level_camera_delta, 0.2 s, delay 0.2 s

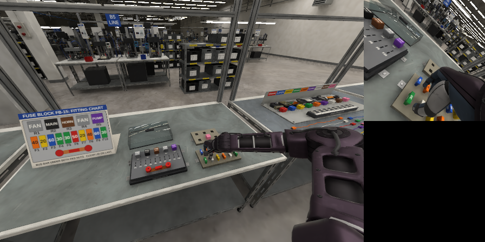R 135 520 424, 0 100 0, -25 0 97, 27, tips 13 12 104, 12 66 106, 5 37 62, -8 34 56, -18 33 50. Base. Head -14 35. Camera 599, 0 58 81, 100 0 0

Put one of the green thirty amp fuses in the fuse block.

R497521498500499500499t500499500i500500500m500500500r500500500l501500500 B500500500 E499500
